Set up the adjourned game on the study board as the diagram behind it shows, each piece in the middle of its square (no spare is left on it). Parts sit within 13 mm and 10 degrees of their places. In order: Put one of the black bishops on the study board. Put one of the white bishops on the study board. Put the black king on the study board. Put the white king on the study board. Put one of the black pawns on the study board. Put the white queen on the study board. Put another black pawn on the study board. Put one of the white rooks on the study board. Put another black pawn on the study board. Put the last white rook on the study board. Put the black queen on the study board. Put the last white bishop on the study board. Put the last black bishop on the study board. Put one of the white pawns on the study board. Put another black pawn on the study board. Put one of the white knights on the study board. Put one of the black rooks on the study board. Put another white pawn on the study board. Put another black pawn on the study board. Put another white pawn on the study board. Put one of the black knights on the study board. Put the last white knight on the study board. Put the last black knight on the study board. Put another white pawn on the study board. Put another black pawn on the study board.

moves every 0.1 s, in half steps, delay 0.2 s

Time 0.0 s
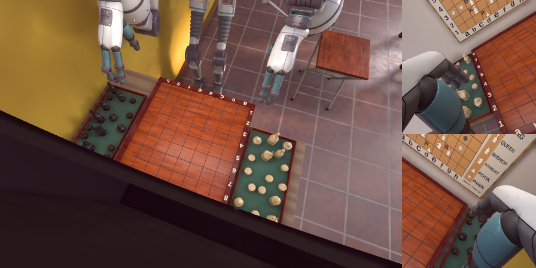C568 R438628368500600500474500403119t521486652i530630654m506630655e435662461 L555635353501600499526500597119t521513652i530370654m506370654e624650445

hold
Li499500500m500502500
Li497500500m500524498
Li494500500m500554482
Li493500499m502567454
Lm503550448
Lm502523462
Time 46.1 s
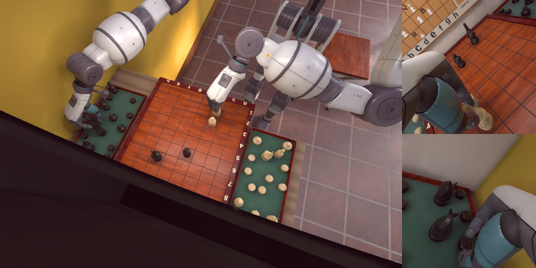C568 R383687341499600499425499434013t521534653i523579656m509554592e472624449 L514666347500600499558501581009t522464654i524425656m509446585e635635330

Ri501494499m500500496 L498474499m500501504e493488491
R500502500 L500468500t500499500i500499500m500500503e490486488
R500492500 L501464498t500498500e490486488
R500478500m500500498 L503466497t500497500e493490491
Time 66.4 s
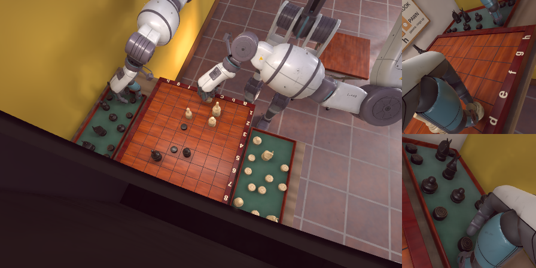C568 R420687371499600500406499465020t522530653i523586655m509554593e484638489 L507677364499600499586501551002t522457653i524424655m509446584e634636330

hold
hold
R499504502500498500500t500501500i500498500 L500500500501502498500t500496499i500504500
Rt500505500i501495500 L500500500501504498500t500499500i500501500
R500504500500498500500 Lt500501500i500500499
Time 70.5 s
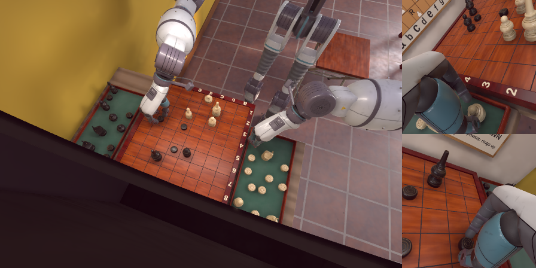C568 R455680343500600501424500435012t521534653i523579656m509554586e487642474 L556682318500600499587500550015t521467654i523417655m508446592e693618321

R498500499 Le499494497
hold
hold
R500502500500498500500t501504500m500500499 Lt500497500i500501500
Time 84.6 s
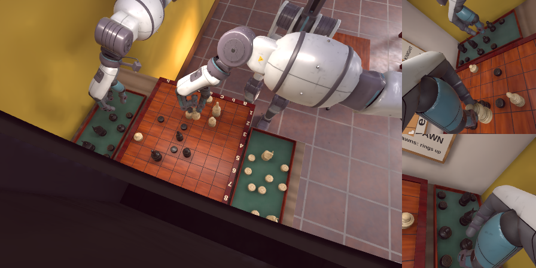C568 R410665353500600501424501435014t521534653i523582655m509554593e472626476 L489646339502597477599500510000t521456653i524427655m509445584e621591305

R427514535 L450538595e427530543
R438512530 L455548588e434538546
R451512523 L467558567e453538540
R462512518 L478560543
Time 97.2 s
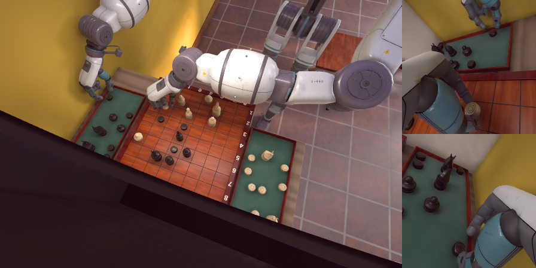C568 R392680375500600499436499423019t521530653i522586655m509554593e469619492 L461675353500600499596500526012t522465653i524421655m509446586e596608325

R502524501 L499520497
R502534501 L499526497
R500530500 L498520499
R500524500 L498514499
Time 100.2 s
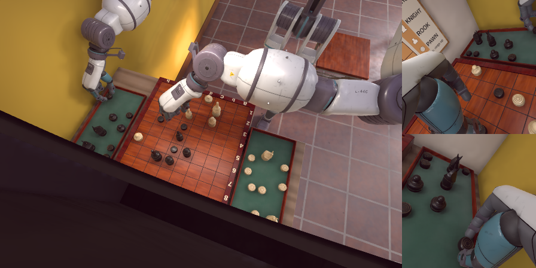C568 R398679371500600499440499420012t521534654i524578655m509554585e469620492 L483656329494600507581501558021t521471653i523413655m509446593e619604311

R592454446500484500500 L581494413507464505500e585506482
R596458446501484498500 L582502415507464505500e583510488
R599458445501484498500 L581504413506464507500e584510490
R597460444501484498500 L580508414504464508500e580508495
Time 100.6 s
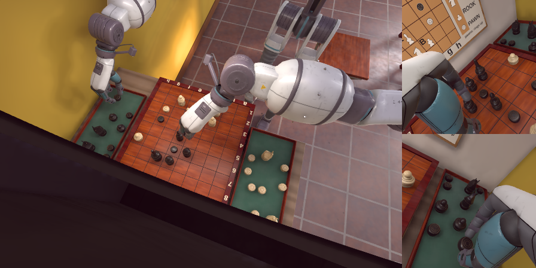C568 R416670361499600499448499414012t521534654i524578655m509554585e469620491 L499654312488599510564501577021t521471653i523413655m509446593e637605307

R597462444501484498500 L580510414504466508500e580508497
R597464444501484498500 L580510416504466508500e577508500
R597468444501484498500 L582514417504464508500e573508503
R597472444501484498500 L580514416504464508500e570508506
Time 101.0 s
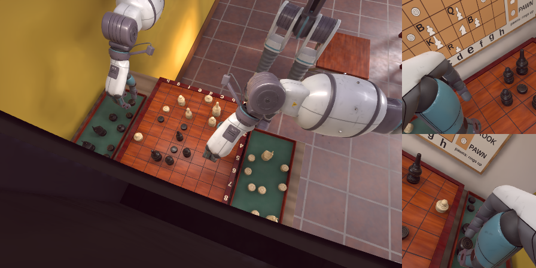C568 R433663351500600499457499410012t521534654i524578655m509554585e470622485 L513655296480598509546501589021t521471653i523413655m509446593e653607307

R595474445500484500500 L580514414504464508500e567506508
R598484447501484498500 L582520415502464507500e565506509
R597488444501486498500 L582520417501464509500e562504510
R597494444501484498500 L580516416500464511500e558504511
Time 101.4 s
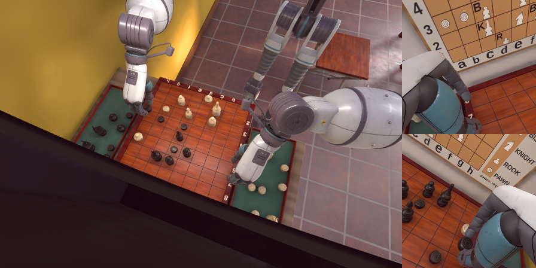C568 R455657339500600500468500405012t521534654i524578655m509554585e471626475 L531658277472596505520500598021t521471653i523413655m509446593e667609308

R597502444500484500500 L580518416499466508500e553504513
R598516447500484500500 L576520421499466508500e545506512
R597522444500484500500 L570514425499468508500e539502510
R595538445501484498500 L561516437499472508500e533504510
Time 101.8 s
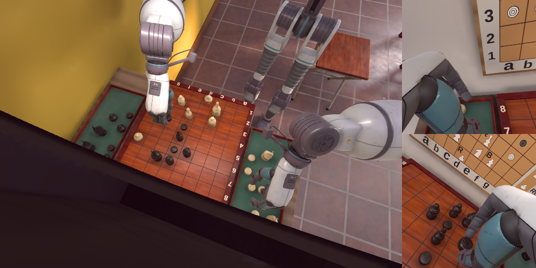C568 R475657328500600500479500402012t521534654i524578655m509554585e475631464 L547661260465594498496501600021t521471653i523413655m509446593e678609310

R591550448501486498500 L554516445498476506500e524504509
R579556454500488500500 L541514458499482504500e516504508
R564558464500490500500 L534510466497484503500e513502505
R543554475 L523510477497490501500
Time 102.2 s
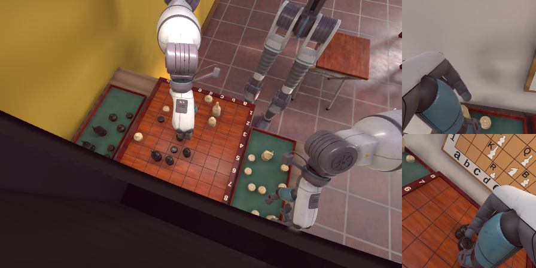C568 R492665318501600501488501401012t521534654i524578655m509554585e482637453 L557664250462592492480500598021t521471653i523413655m509446593e684610312

R526548486498496499500 L513512488500494500500
R513526494 L504504495
R503510499
hold
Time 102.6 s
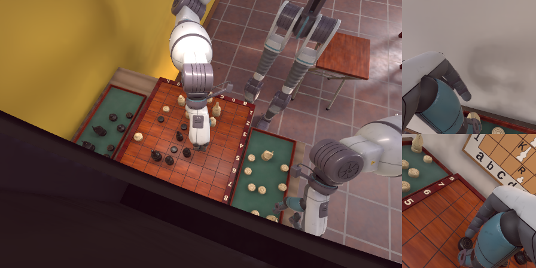C568 R500675313500600501492501400012t521534654i524578655m509554585e487640450 L561666245461591489474501596021t521471653i523413655m509446593e685610313

L500500500
hold
R500504500 L500508500t500502500i499498500
R500510500 L500522500t500504500i499496500
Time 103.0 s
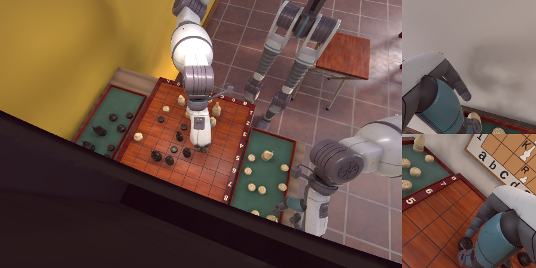C568 R500675313501600500492500400012t521534654i524578655m509554585e487640451 L561666245461591489474501596021t521471653i523413655m509446593e685610313

R501516498 L500538500
R501520498 L500548500
R501518498 L500548500497500501500
R500518500 L502544501
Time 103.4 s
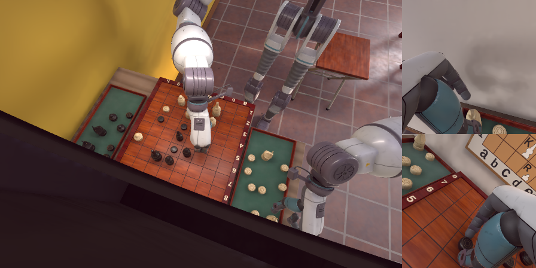C568 R500678313501600500492500400012t521534654i524578655m509554585e487641451 L561672245461592489474500596027t521475653i522409655m509446593e684613314

R500512500 L500532500e496508505
R500508500 L498520499
L500512500
hold
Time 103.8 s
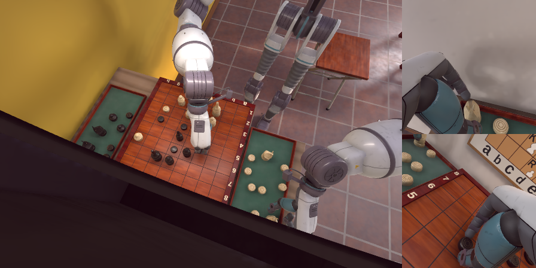C568 R500681313501600500492500400012t521534654i524578655m509554585e488642451 L561679245461591488474502596027t521475653i522409655m509446593e683615315

hold
hold
R500500500500502500500t501503499i500498499 Lt500495500i500506500
Rt500499500i500499500 L500500500500502500500t500493500i501507500
R500500500500502500500i500501500 Li501508500
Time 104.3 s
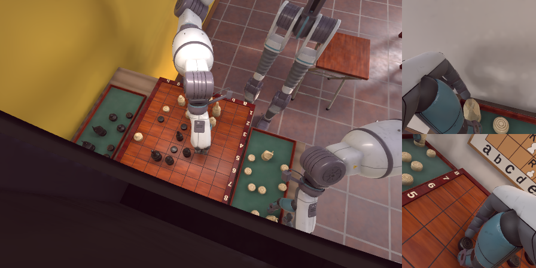C568 R500681313501600500492500400012t521534654i524578655m509554585e488642451 L561680245461591488474501596026t521474654i522410655m509446593e683615315

Rt500499500 L500500500500502500500t500495500i501508500
Rt500499500i500501500 Lt500495500i501507500
R500498500t500499500i500501500 Lt500499500i500504500
R500492500t500496500i499505500 Lt500497499i500505499m500500499
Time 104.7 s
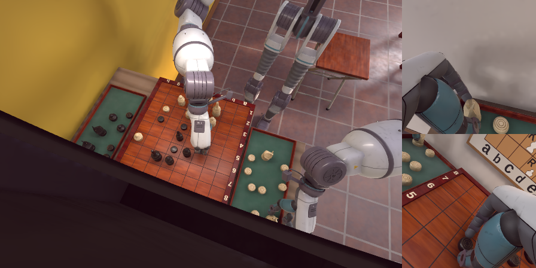C568 R500681313501600500491500400014t521532654i524580655m509554585e489642451 L561680245461591488475502597016t521468654i523418656m509446593e684615315

R498480499i499506500m500500503 Lt501495498i501506498m500500496
R496466501t500498500m500500506 Lt500492498i501508498
R493454502t500501500m500500506 Lt501492499m500500496
R481446506500502500500m500500504 Lt501493499m500500496
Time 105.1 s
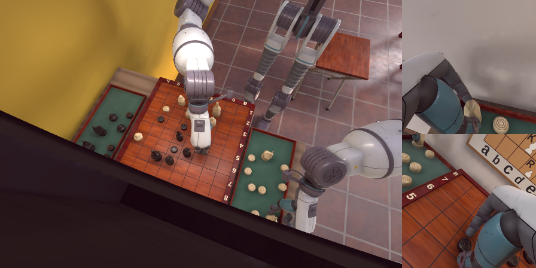C568 R500677313501600500491500400021t521529654i523585655m509554588e488641451 L561680245461591488475501597015t521468653i523420655m509446590e684615315

R465442508500504500500m500500502 L500498500m500500496
R439442514502506501500 L497488501
R420446520502508501500m499500501 L494474504m500499497
R404454524500510500500 L484462515500502500500
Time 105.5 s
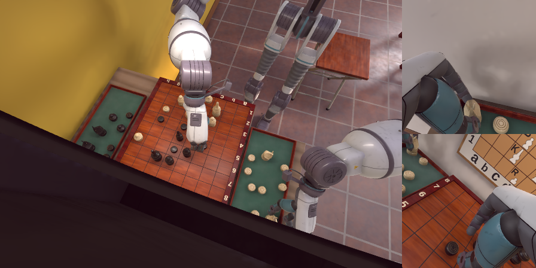C568 R495668314500600500489500401020t521530654i523586655m509554592e483637451 L561680245461591488475501597015t521468653i523420655m509446586e684615315

R396470528501512498500 L473458528500506500500
R392482528500512500500 L453462547500510500500e483494489
R390492528500512500500 L438468558500512500500e470498489
R390506528500512500500 L425478571503514499500e458506493
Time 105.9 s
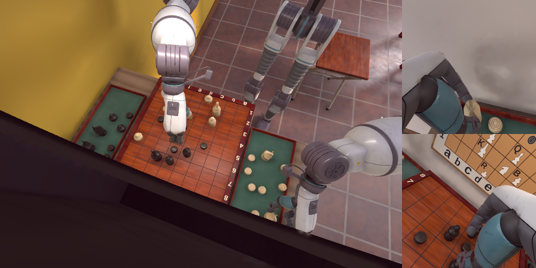C568 R473659320501600500481500402020t521530654i523586655m508554592e476631456 L556671250460591490478502598015t521468653i523420655m509445583e682614314

R390512526500514500500 L419482577501516498500e452512497
R392520527499514502500 L415486580500516500500e447514500
R394528527500512500500 L417496582500516500500e444518501
R392532528500512500500 L417496582502516501500e442518502
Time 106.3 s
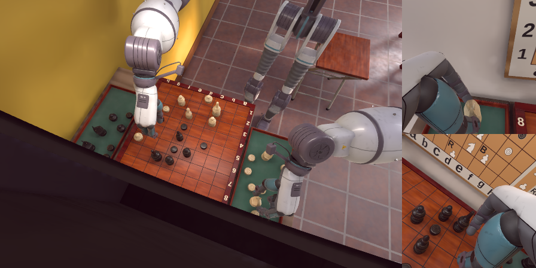C568 R451661325501600500472501404020t521530654i523586655m508554592e473627461 L540668265460591494488501599015t521468653i523420655m509445583e673616313

R390532528499512502500 L417500582502516501500e438518505
R394534527499512502500 L417500580500516500500e438518507
R399532527499512502500 L423502576500516500500e439516510
R411532523499510502500 L433504567500514500500e446514508
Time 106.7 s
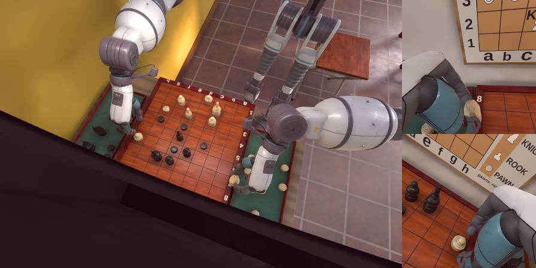C568 R432667330501600500465501406020t521530654i523586655m508554592e470625463 L525668280459591498498501600015t521468653i523420655m509445583e661619314

R427528518499508502500 L445502552499510502500e455510507
R453526513 L463504538500508500500
R472520507499504502500 L477502521
R489508502 L490500509502502501500
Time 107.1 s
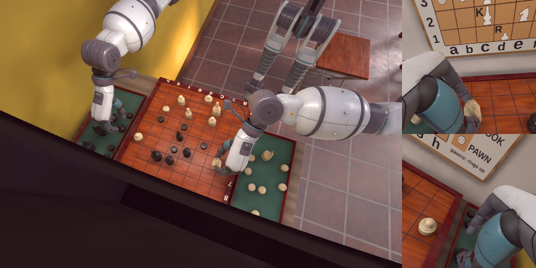C568 R414674335501600500459501409020t521530654i523586655m508554592e470624462 L512669294460592502507501600015t521468653i523420655m509445583e651622316

R497504501
hold
hold
hold
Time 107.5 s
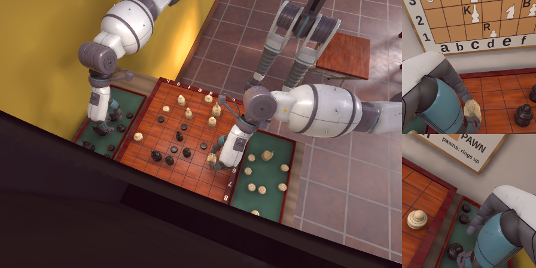C568 R412675335501600500458500409020t521530654i523586655m508554592e470624462 L510669295460591503508501600015t521468653i523420655m509445583e650622316

R500516500t500503499i500496499 L501510496
R502528501t501507499i501493499m500500498 L504518495
R502538501t500502499i500497499m500500501 L504524495
R500534500t500504499i500496499m500500499 L501520498
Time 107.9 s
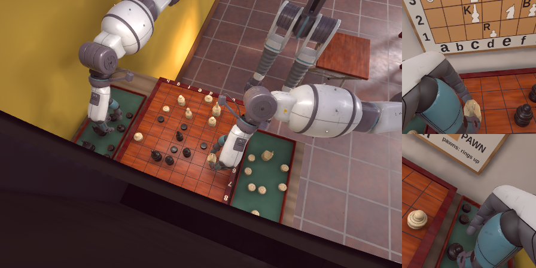C568 R412676336500600500458500409017t521531653i523584655m508554592e470625462 L510670295460591503508501600015t521468653i523420655m509445583e650623316

R500526500t500499500i500501500m500500502 L498516499
R500518500i500501501 L500512500
R500508500
R500502500
